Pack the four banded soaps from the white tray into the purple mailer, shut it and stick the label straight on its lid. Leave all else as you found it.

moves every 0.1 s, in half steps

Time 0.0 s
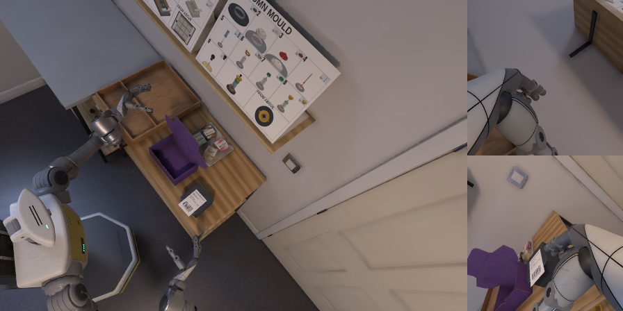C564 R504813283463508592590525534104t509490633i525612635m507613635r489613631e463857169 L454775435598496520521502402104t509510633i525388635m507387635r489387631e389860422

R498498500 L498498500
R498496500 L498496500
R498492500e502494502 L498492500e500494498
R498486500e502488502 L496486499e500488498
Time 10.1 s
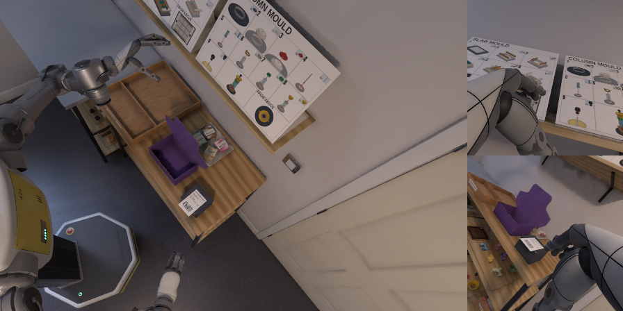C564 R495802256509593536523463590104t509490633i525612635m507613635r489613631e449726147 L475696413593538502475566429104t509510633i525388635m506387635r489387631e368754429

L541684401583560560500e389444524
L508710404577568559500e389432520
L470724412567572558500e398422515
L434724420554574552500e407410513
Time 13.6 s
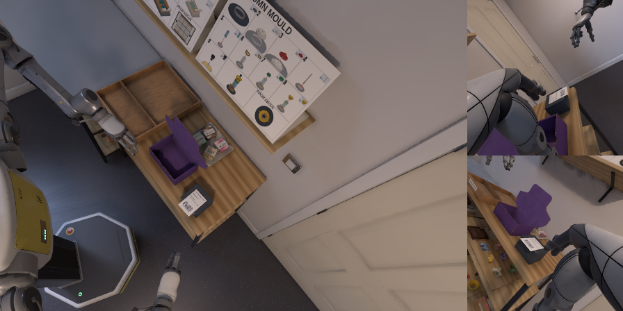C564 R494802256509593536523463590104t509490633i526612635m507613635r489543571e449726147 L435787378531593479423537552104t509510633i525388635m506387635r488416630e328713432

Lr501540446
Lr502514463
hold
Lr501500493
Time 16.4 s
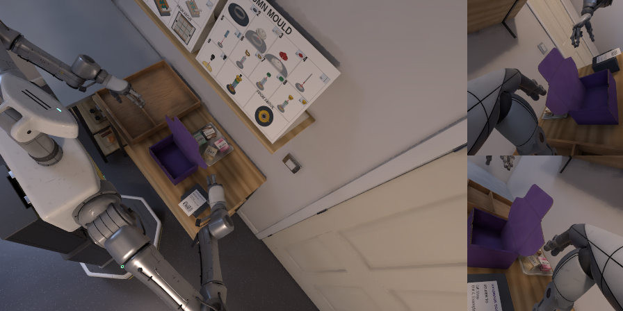C564 R530802338497593537492463592104t509490633i526612635m507613635r489543571e524726220 L433787433536593491410537523104t509510633i526388635m506387635r489457571e314713448

R512502514498492498500t501505501i500496501m500497500 L526510516504500501500t501495501i500504501m500504500
R524504528496484497500t501509501i500493501m500493500 L551522535508502501500t501491501i500508501m500507500
R536504538495476495500t502511500i500490500m500490500 L575530551512504502500t502489500i500510500m500510500
R542504541493474495500t502510500i500490500m500489500e563456583 L582534556512504504500t501496500i500505500m500505500
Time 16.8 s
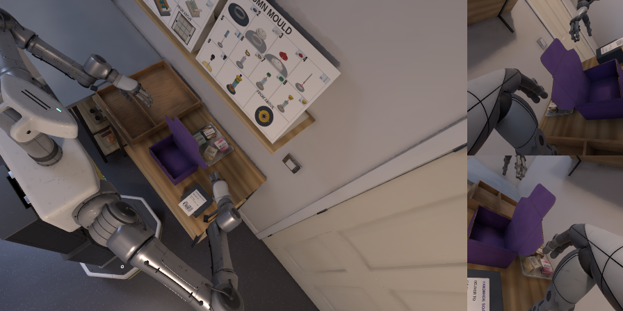C564 R535803344495594535479465591087t510500634i526603636m506604635r489543571e532722229 L444793440535594495410535527087t510500634i526397636m506396635r489457571e324717454

R542504541493472493500t502509500i500491499m500489500e560464591 L584534557514502502500t500497500i500502500m500505500
R540504541491470492500t501504500i500496500m500495500e552472590 L582532554514502502500m500501500
R538500541491470492500t501504500i500496500m500495500e547476593 L581532550514504502500t500488500i500505500m500505500r500500499
R539502543491470494500t500505500e543484596 L583534550516504503500t500500499i500499500m500501500r500500501
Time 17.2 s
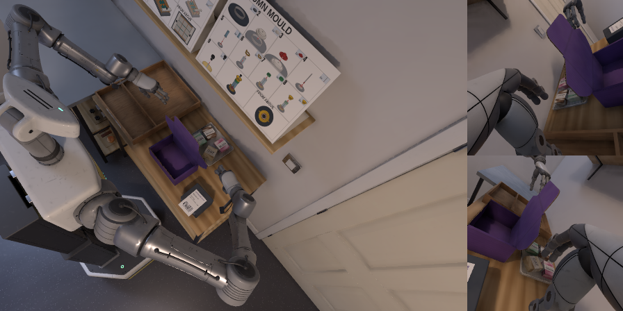C564 R544805353493596528459472587072t511507634i526596636m506596635r489543571e543716246 L461800452533595503410530532078t511494634i526400636m506400635r489457571e342722464

R541502547493472495500t501517499i499491500m500491499r500501498e537490595 L590534543516506503500t500501500i500502500m500502500r500500501
R539508547493472495500t500501500i500499500m500499500r500501500e531498594 L594540530513510504500r500500501
R535508548493472493500t499496500r500500501e527502596 L599538512513516506500t500501500
R529510547491470492500e522502601 L598538494513522508500
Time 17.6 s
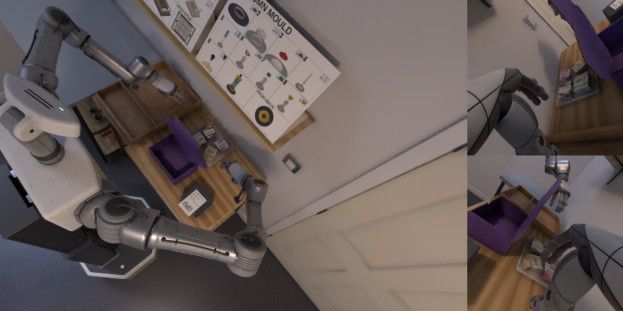C564 R552807363492597522441478578067t512510634i526593636m506593635r489544571e549714265 L481809459530595508413523543081t511498634i526401636m506400635r489457572e365724470

R518512550491472492500 L598534474513526508500
R510518552491472492500t500499500 L594534461511528508500
R497524556489472492500 L589534452511528510500
R486528561489472492500 L590532448509530510500
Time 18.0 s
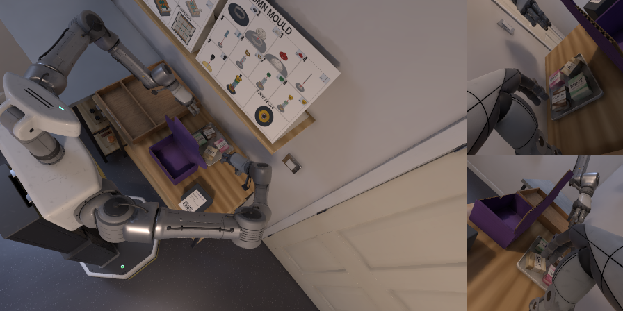C564 R553811374493599514425486565069t512508634i526594636m506594635r489543572e551716285 L501817451525596510422514561081t511498634i526401636m506400635r489457572e395721469

R471534564489474492500 L588532446509530510500
R461540564488476490500 L588532446509532510500
R455540565488476490500 L588532446511532510500
R455538561489476492500 L586532447509530510500
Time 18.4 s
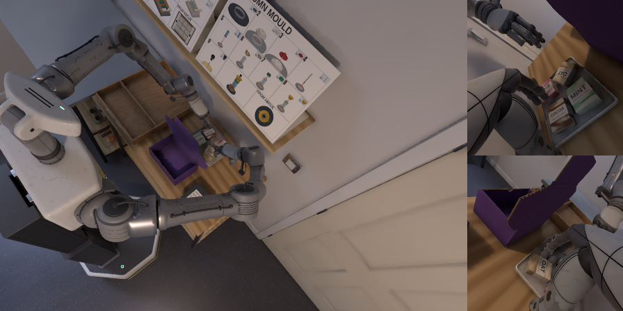C564 R546820387497600505414495552069t512508634i526594636m506594635r489543572e548721305 L519824441520597510437505578081t511498634i526401636m506400635r489457572e425719459

R461532550491480492500 L575528454507526509500
R469522539493486495500 L559520463507520507500
R480512521497492495500 L532510477
L508502489502504500500
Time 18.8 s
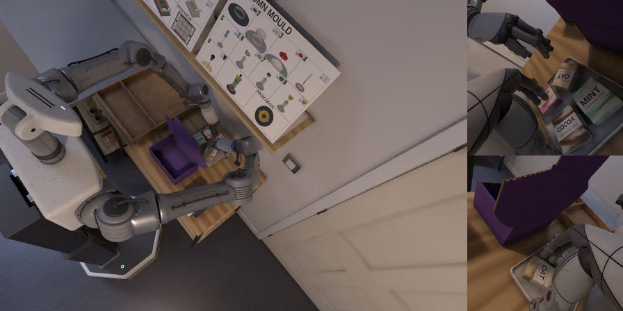C564 R542825393500600500410500544069t512508634i526594636m506594635r489543572e544725318 L530829435517598511446500584081t511497634i526401636m506400635r489457572e444722445

hold
R496496499500500500500
hold
hold
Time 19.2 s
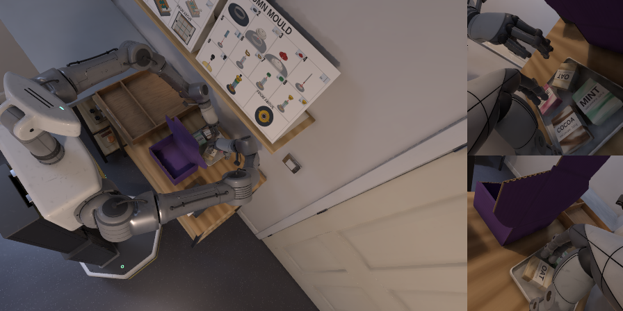C564 R541824393500600500410500543069t512508634i526594636m506594635r489543572e544725319 L530828435518598511447500585081t511498634i526401636m506400635r489457572e444722445

hold
hold
hold
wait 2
L496516499
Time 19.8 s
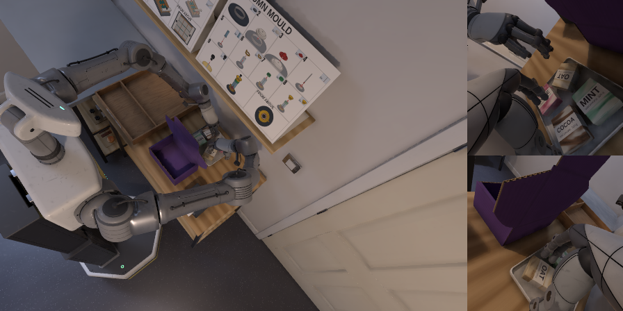C564 R542825393500600500410500543069t512508634i526594636m506594635r489543572e544725319 L530828435518598511447500585081t511497634i526401636m506400635r489457572e444722445

L496536499e502556488
L496548499e498572486
L498548502e499570480
L498546500e502566474
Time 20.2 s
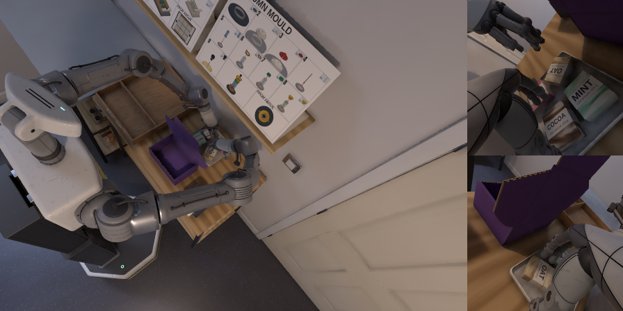C564 R542825393500600500410500543069t512508634i526594636m506594635r489543572e544725318 L530837435517598511447500585081t511498634i526401636m506400635r489457572e443733443

L496542499e500566474
L496526499
L496508499
hold
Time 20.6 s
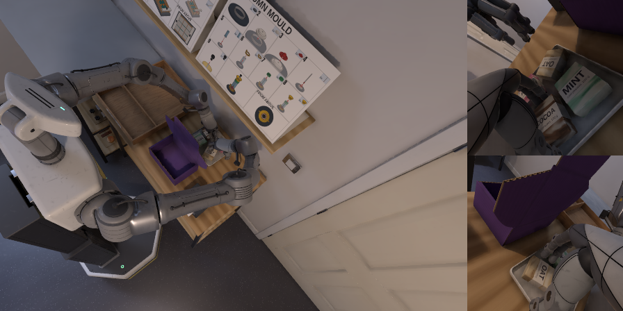C564 R542825393500600500410500543069t512508634i526594636m506594635r489543572e544725319 L530843435518598511447500585081t511498634i526401636m506400635r489457572e443740441

hold
Lt500498500i500499499m500502500
Lt501495500i500503499m500505500
Lt501491500i500506500m500508500
Lt501495500i500509500m500510500
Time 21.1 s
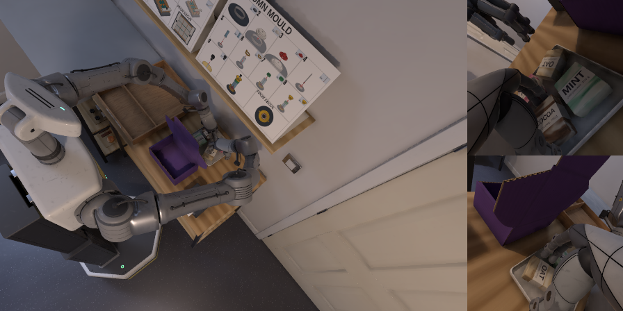C564 R542825393500600500410500543069t512508634i526594636m506594635r489543572e544725319 L530843435518598511447500585073t511493634i526403635m506405635r489457572e442740441

Lt501495500i500506500m500505500
Lt500501500i500505500m500499500
Lt500495500i500501500m500501500r500500499
Lt501488500i500503500m500505499r500500497
Lt501481499i499507500m500509499
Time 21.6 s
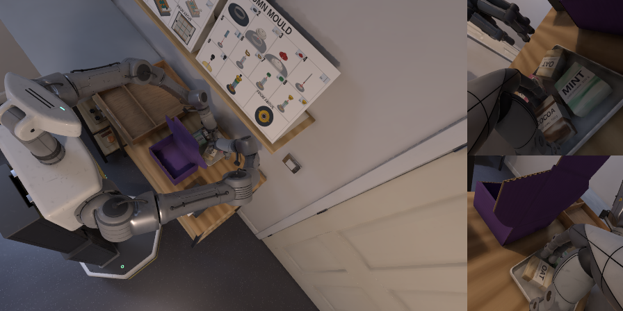C564 R542825393500600500410500543069t512508634i526594636m506594635r489543572e544725319 L530843435518598511447500585067t512491634i526408635m506408635r489456571e442740441

Lt501481499i499508500r500500497
L496492497t501481499i499510500m500510499r500500497
L496468499t501482499r500500497
L496438501t501482498r500500497
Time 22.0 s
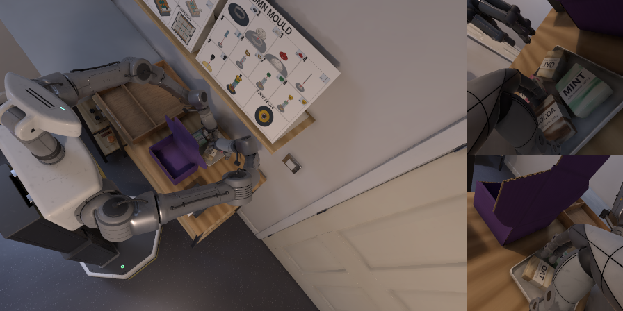C564 R542825393500600500410500543069t512508634i526594636m506594635r489543572e544725319 L530842435518598511447500585065t512490634i526409636m507409636r489456567e442738442

L489418504500498500500t501481498r500500497
L477416506496496499500t501481498r500499497
L448428520490492498500t501481498r500499497
L421444534487488496500t501481498m500510498r500499497
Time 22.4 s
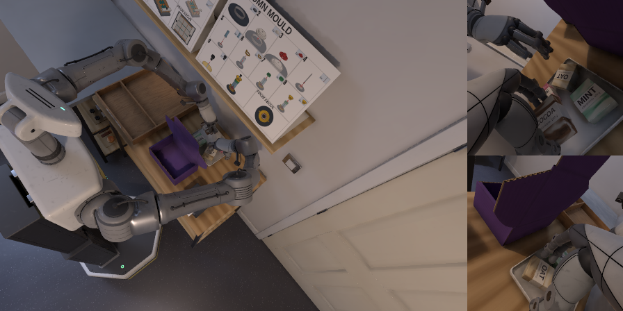C564 R542825393500600500410500543069t512508634i526594636m506594635r489543572e544725319 L526826437518598510444502583065t512490634i526409636m507409636r489456563e436723451

L401462544483484495500t501482498r500499498
R496498501 L392472549481482495500t501482498
R496498501 L390478551481482495500t501481498r500498499
R493500503 L391478547481482495500t501481498
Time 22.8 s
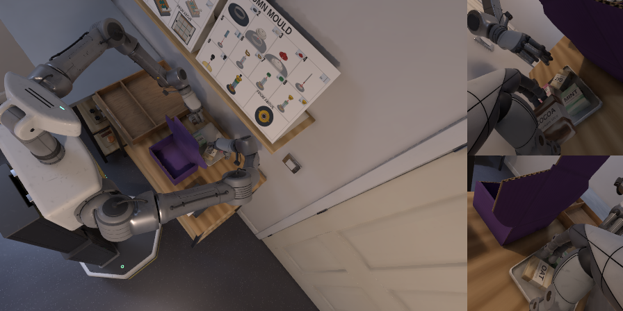C564 R541825394500600500410500543069t512508634i526594636m506594635r489543572e544725319 L505819446522598501435514575065t512490634i526409636m507409635r489454561e412719465

R493500503 L392480543481482493500t501481498
R493500503 L390480539479480492500t501481498
R493500503 L390482526479474492500t501481498
R493500505 L393484511481470491500t501481498
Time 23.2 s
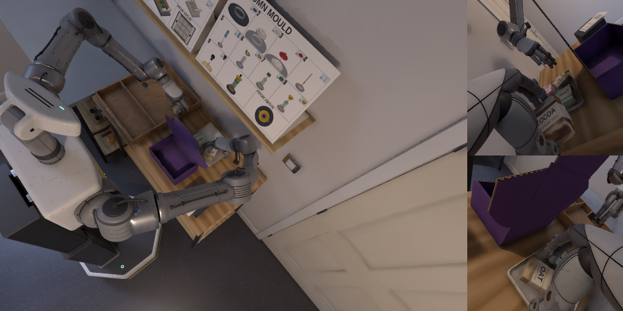C564 R540825395500600500410500543069t512508634i526594636m506594635r489543572e544725320 L483815453528596491426527561065t512490634i526409636m507409635r489453560e383721471

R493500505 L405490488484466489500t501481498
R493500505 L418494470486464489500t501481498
R493502505 L434496457489466490500t501481498i499508499
R495502505 L445498450491468490500t501481498
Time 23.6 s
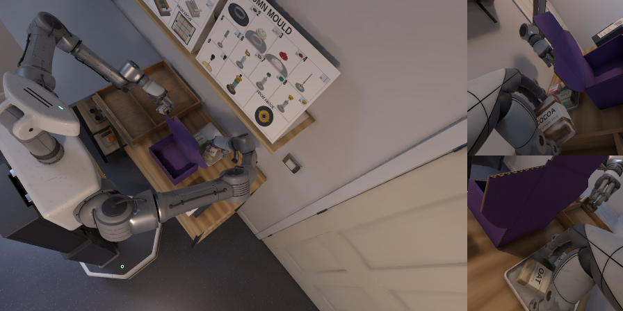C564 R539825396500600500410500543069t512508634i526594636m506594635r489543572e543726321 L468813450536593489417537541065t512490634i526409636m507409635r489453560e354731466

R495502505 L450500447491468490500t501481499
R493502505 L450502445491466490500t501481499m500509499
R491502507 L453502443493464491500t501481499
R491500507 L460502439495462493500t501481498
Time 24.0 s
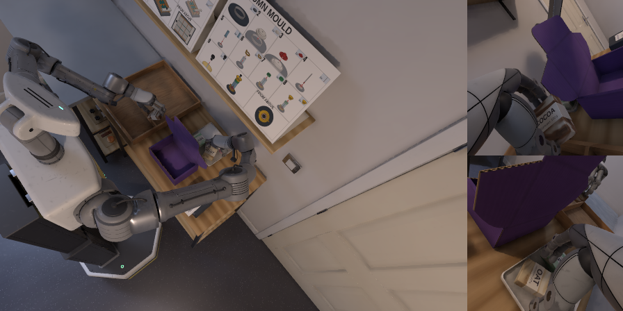C564 R538826398500600500410500543069t512508634i526594636m506594635r489543572e542727323 L457813439544590494412544516065t512490634i526409635m507409635r489453560e330753449

R491500507 L474502435496460499500t501481498
R493502507 L493504434497460506500t501481498
R495504507500498500500 L511504435500460510500t501481498
R495504507 L529506436501464516500t501481498
